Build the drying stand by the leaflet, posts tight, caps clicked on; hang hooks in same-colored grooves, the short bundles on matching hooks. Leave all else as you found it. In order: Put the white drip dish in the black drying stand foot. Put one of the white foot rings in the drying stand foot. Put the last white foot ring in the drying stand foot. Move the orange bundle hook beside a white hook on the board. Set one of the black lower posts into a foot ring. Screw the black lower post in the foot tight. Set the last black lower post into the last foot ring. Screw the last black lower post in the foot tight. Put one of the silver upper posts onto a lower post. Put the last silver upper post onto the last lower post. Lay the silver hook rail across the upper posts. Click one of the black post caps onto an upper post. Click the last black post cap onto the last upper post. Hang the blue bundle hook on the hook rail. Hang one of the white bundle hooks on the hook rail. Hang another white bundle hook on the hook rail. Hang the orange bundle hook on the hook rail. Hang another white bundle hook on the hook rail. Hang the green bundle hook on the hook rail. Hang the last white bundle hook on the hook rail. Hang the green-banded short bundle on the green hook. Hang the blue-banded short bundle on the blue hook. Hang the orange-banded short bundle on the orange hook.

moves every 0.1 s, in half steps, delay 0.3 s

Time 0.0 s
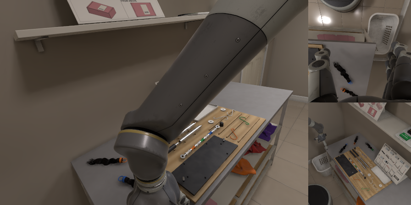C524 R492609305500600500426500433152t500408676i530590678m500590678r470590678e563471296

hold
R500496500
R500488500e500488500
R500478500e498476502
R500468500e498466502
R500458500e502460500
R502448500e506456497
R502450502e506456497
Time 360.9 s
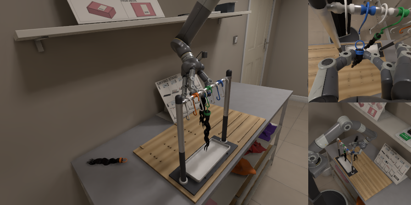C524 R548569419525572435416483449016t500479676i530599675m500518678r470604673e578454407

hold
hold
hold
hold
hold
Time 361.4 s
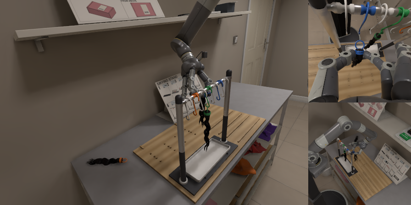C524 R548569419525572435416483449016t500479676i530599675m500518678r470604673e578454407

R503504490495496493500
R508506483492490487500
R509506481491492489500
R511504479495496493500
R513502478
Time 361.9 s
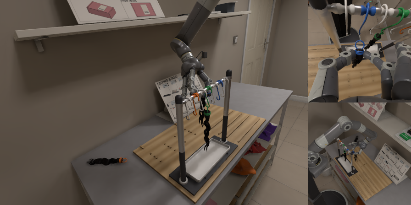C524 R549570418529569434416485447016t500479676i530599675m500518678r470604673e576457407

R511500479
R509502479
R509504481500498500500
R508508487
R503512494
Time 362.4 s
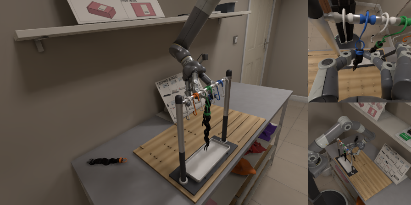C524 R552571412534566433418487445016t500479676i530599675m500518678r470604673e576455406

R500514500
R500514502
hold
hold
hold
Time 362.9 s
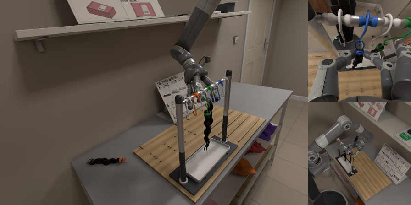C524 R553574410535566433418487444016t500479676i530599675m500518678r470604673e575457406

Rt500506498m500492498r500503498
R500500500t500502499m500497499r500501499
Rt500499500m500501500r500501500
Rt500498500m500502500
Rt500496500m500503500
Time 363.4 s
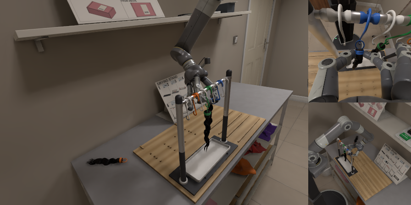C524 R553574410535566433418487444017t500479676i530599675m500519678r470604673e575457406

Rt500495500m500504500r500501499
Rt500492500i500512492m500508500r500511493
Rt500493500i500519488r500514490
Ri500519487
Ri500514489
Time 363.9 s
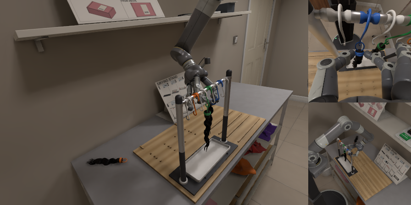C524 R553574410535566433418487444028t500473676i530601674m500524678r470606672e575457406

Rr500505496
Ri500503497r500512490
R500498502
R494494511r500509492
R489490521i500505496
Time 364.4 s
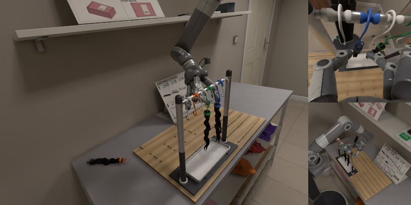C524 R553574410535566433418487444038t500468676i530617664m500529678r470616665e575457406

R484486528i500506495
R482482532r500503497
R484484530i500505496
R489488525i500505496
R494492515i500505496
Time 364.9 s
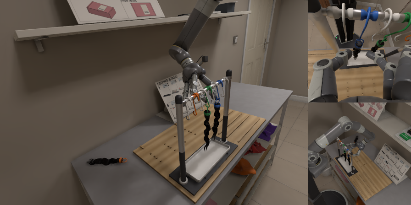C524 R550571415535566434418487444038t500468676i530617664m500529678r470622660e575459408

Ri500505495r500504496
hold
hold
Ri500505496r500503497
hold
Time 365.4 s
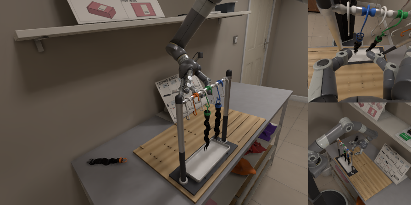C524 R548569420535566433418487444038t500468676i530622660m500529678r470622660e574461408

Rr500503497
Ri500501499
R494504499t500497500m500503500
R476512495503498506500r500503497
R455522490508496515500
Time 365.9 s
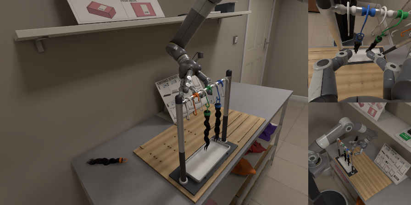C524 R548569420535566433418487444038t500468676i530625656m500529678r470621660e574461408

R433534485513494522500
R419544483517492526500r500503497
R408550482520492531500
R400552479522490533500r500503497
R398552479522488533500r500503497
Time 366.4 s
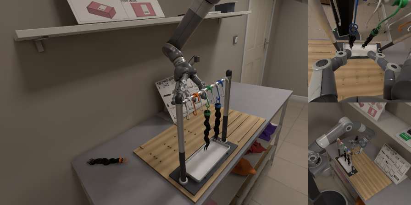C524 R534577417527576441423480439043t500465676i530625657m500532678r470620662e571461406

R398554479524488533500r500503497
R396556478524488533500r500503497e469504474
R398556479526488532500e467508473
R398554479526488532500e469512476
R396554478526488532500
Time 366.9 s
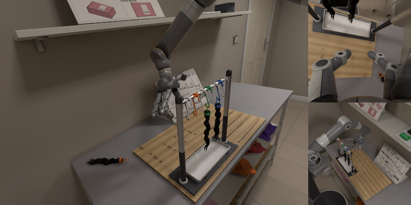C524 R505592412509591460438473426043t500465676i530625657m500532678r470617664e562464401

R398556480528486530500
R398556479528486530500r500506495
R398556479528486530500
R398556479531486528500
R400556479531486526500r500505496
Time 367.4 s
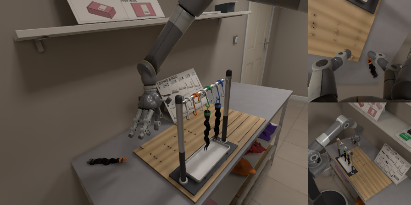C524 R479607407490597480453478415043t500465676i530625657m500532678r470616665e551472394

R404552479529488524500r500505496
R417546483527490522500r500505496
R433536487522490517500r500504496
R453526492517492512500
R470516496511496509500
